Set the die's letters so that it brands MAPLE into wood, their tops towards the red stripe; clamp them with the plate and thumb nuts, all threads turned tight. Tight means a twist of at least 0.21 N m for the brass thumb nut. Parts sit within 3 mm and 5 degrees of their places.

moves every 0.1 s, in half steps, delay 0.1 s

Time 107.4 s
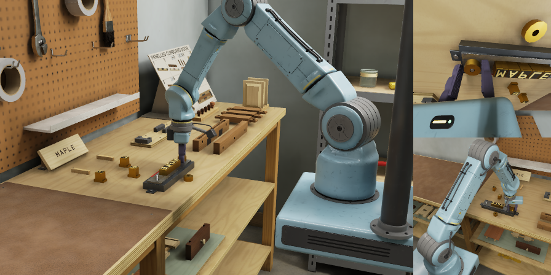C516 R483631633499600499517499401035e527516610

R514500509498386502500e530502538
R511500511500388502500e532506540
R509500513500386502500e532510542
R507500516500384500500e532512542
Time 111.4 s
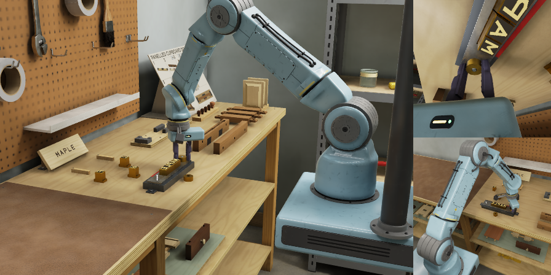C516 R479631636499600500401499489026e512520593

R505502514500612498500
R507502512500610498500
R507502510502590498500
R508502506500566498500
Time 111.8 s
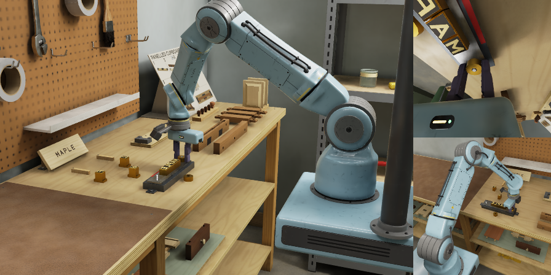C516 R480631639499600500425499567026e507525586

R508502504500554498500
R508502504500552498500
R508502504500552498500
R508502504500550498500
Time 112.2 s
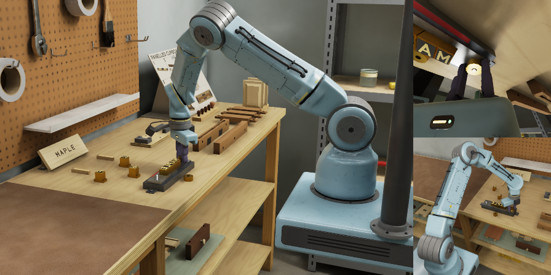C516 R481631640500600500460500592026e504527582

R508502502500550498500
R508502502500552498500
R508502502500552498500
R508502500500552498500
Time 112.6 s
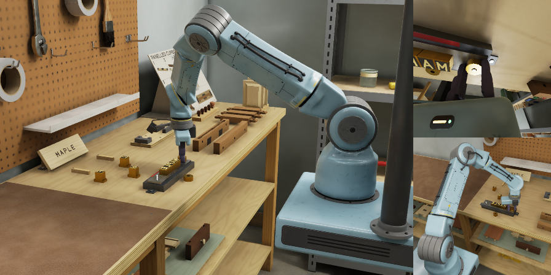C516 R482631640501600500498500600026e501530579

R508502500502552498500
R508500500502550500500
R498500500500486500500
hold
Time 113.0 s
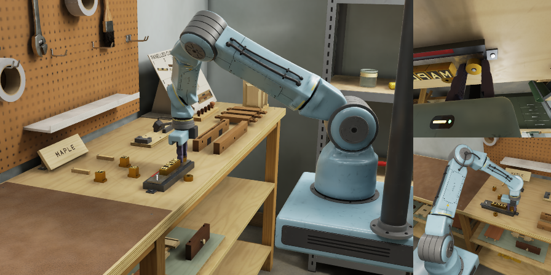C516 R484631640501600500530500595027e499532577

hold
R500500500500498500500
hold
R502500500500502500500
R502502500500510500500
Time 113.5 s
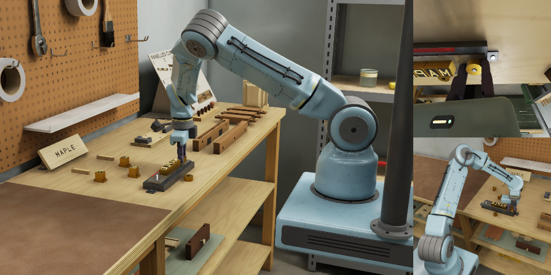C516 R483631640501600500517500599026e500532577

R504504500500518500500
R504504498500520500500
R502504498500516500500
hold
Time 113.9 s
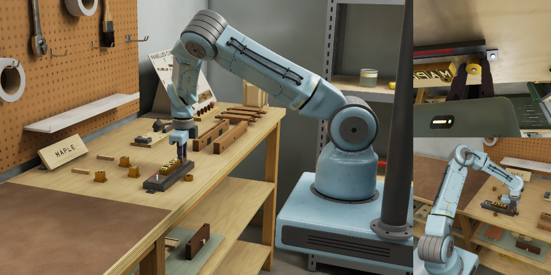C516 R483632640501600499527500596027e499532577

hold
R500500500500500500500
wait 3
R500500500500500500510
R500500500500500500507
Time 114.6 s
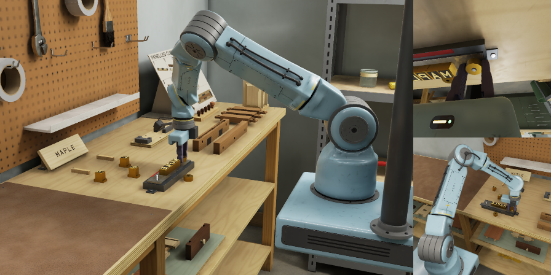C516 R483632640501600499529500596026e499532577

hold
hold
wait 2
R500494502500502500500
R500484502
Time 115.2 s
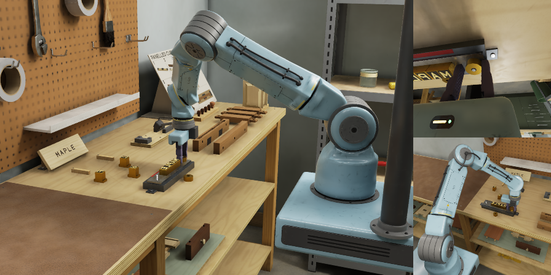C516 R484631640501600499529500596034e499532577

R500468500500496500500
R500456496500484500500
R499464488500460500500
R497480480500436500500
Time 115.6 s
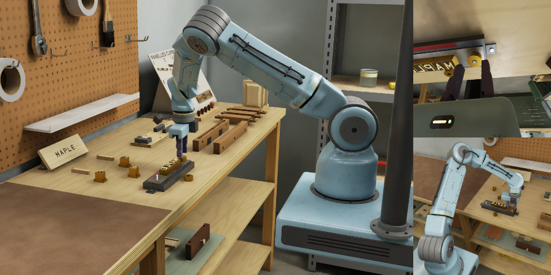C516 R484624640500600500520500598034e503526575

R495494474498420500500
R496498470498412500500
R498500468500412500500
R498500466500412500500
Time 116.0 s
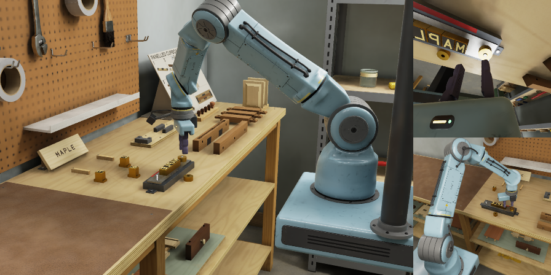C516 R483623634501600500459501591034e509519577

R498500466498414500500
R498500464498410502500
R500500462498410502500
R502498462500412500500
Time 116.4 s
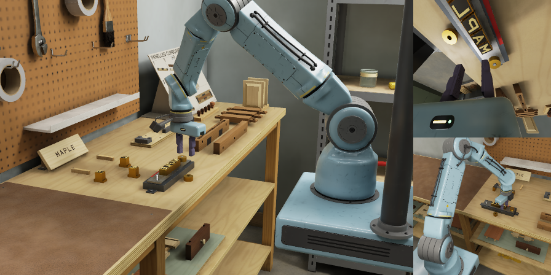C516 R482623626500600500411500545034e514513579

R504498462500414500500
R506500462500412500500
R508500462500414500500
R508500462498414500500
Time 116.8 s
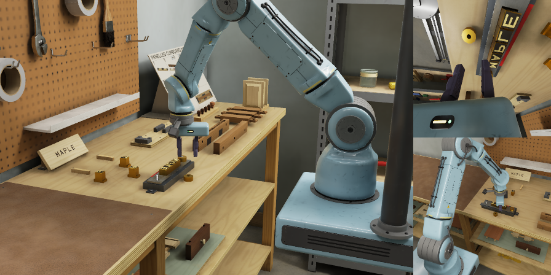C516 R483623617500600500402500480034e520508581

R510500465498418500500
R510500471500428500500
R507504478500448502500
R505512486500466500500
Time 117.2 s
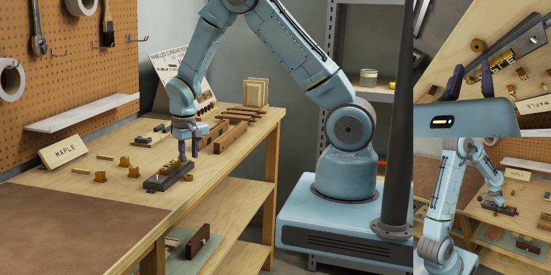C516 R485623610500600500429500430034e524505584

R502518492500482500500
R502522494500492500500
R502516500
R500508502
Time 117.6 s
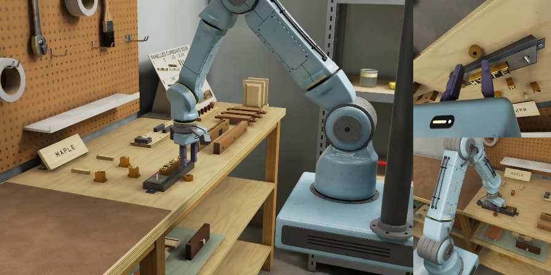C516 R486627609500600500439500421034e522507585

R498502500
R500502500
hold
hold
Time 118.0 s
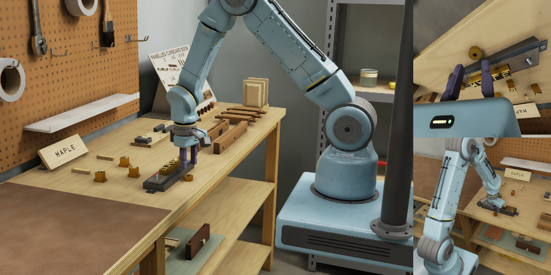C516 R486627609500600500438500421034e522507585

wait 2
R498504498
R498512498500502500500
R500522498
R500526500
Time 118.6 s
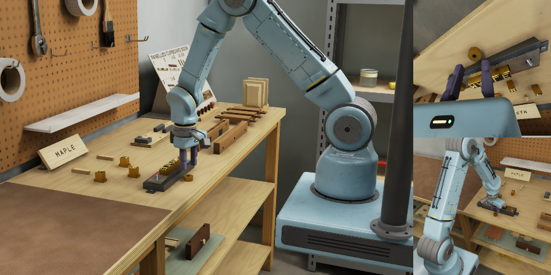C516 R486629609500600500438500422034e520509586

R500528500
R500528500
R500528500
R502518502
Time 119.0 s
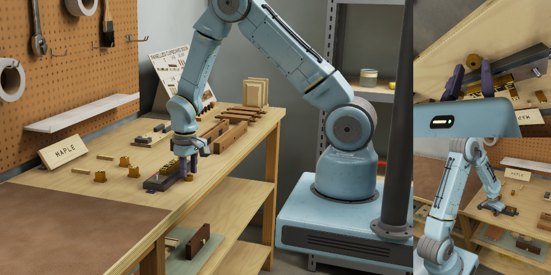C516 R486635609500600500438500422034e517513588

R502510502500500500481
R502504502
R502502502
hold
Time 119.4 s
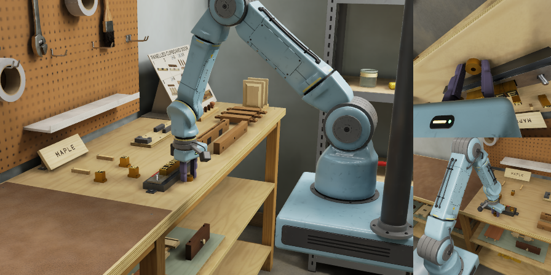C516 R486638609500600500438500422027e516514589

hold
hold
R500490500
R500478500
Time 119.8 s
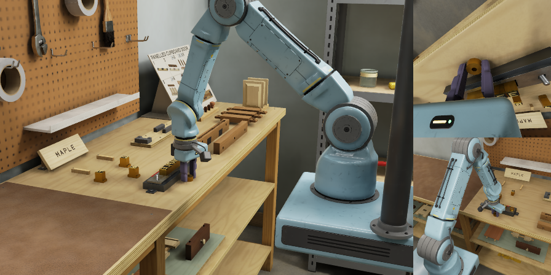C516 R486637609500600500438500422026e517513588

R500456500500496500500
R498442498500490500500
R496444494500468500500
R495456490500444500500
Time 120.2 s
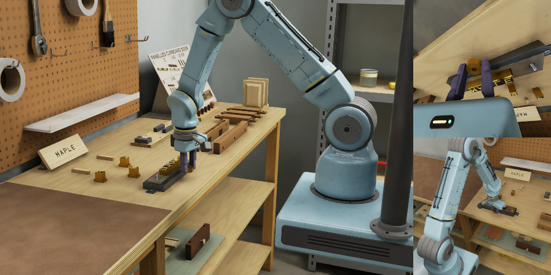C516 R486627609500600500443500418026e523506586

R493476488500426500500
R493492484498416500500
R491498485498410500500
R493500488500414502500
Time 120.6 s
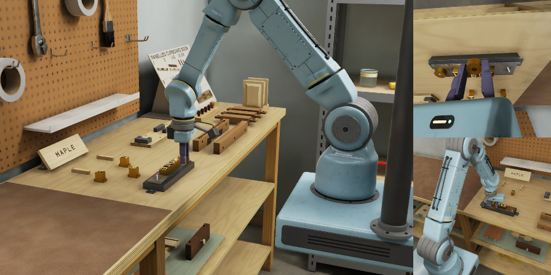C516 R485623606500600499497499400026e527505589

R493500488500412502500
R491500489500412500500
R490500493500412500500
R490500493498412502500
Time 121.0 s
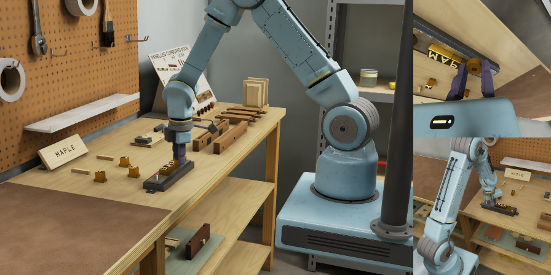C516 R483623603500600500561500421026e528506594

R488500495498412502500
R486500495500410502500
R484500495500412502500
R484500495500412500500
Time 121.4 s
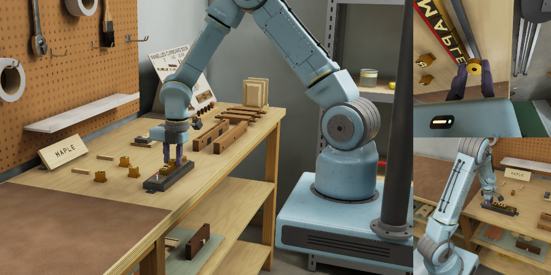C516 R480623602500600500595500468026e529507599

R482500497500412500500
R480500497500412502500
R480500497498412502500
R478500497498412500500
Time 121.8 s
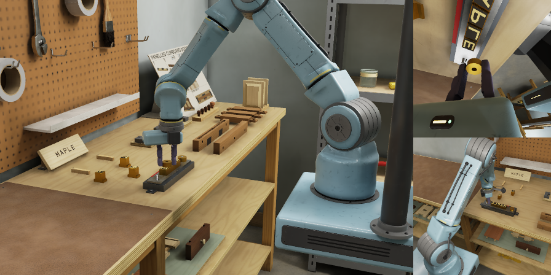C516 R476623601500600500591500542026e530512607

R476500495500410500500
R474498493500414502500
R478500493500426502500
R480500493500436500500
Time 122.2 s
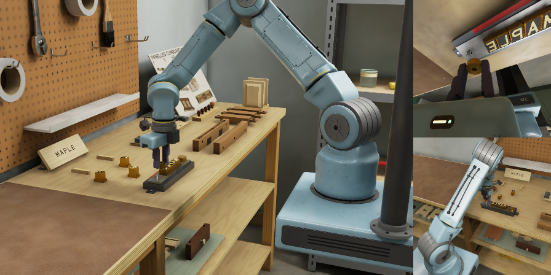C516 R471623600500600500546500589026e528516612

R486500493500452500500
R490500495500470500500
R496504498500486500500
R498510500
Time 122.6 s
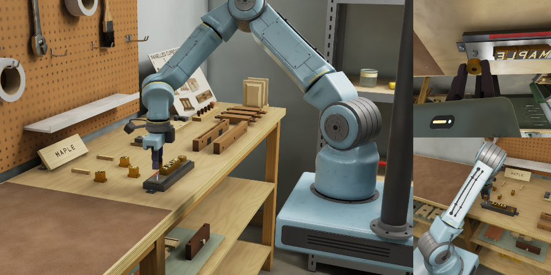C516 R468623599500600500516500599026e527519613

R500512500
R500510500500500500500
R500506500
R500504500
